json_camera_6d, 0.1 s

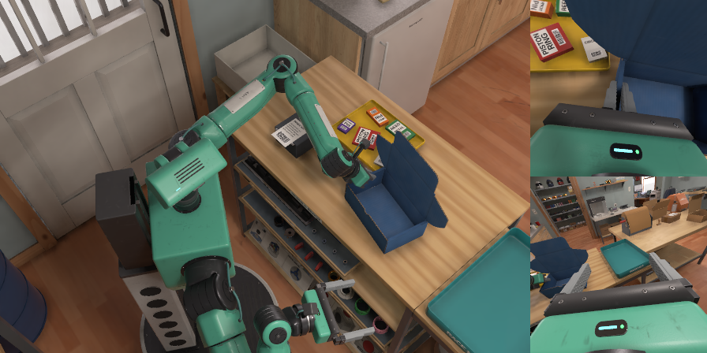R 215 300 1248, 95 -14 26, 27 77 -58, 110. L 344 -4 1781, 63 17 75, 44 72 -54, 9. Base. Camera 2404, -5 -58 -81
{"right": {"position": [0.215, 0.300, 1.248], "rotation": [0.126, -0.620, -0.774, 0.269, 0.773, -0.575], "gripper": 0.110}, "left": {"position": [0.344, -0.004, 1.781], "rotation": [0.634, -0.674, -0.379, 0.443, 0.718, -0.537], "gripper": 0.009}, "base": [0.000, 0.000, 0.000]}

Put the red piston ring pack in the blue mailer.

{"right": {"position": [0.215, 0.299, 1.248], "rotation": [0.124, -0.621, -0.774, 0.269, 0.772, -0.576], "gripper": 0.110}, "left": {"position": [0.371, -0.001, 1.776], "rotation": [0.651, -0.640, -0.408, 0.379, 0.740, -0.556], "gripper": 0.000}, "base": [0.000, 0.000, 0.000]}
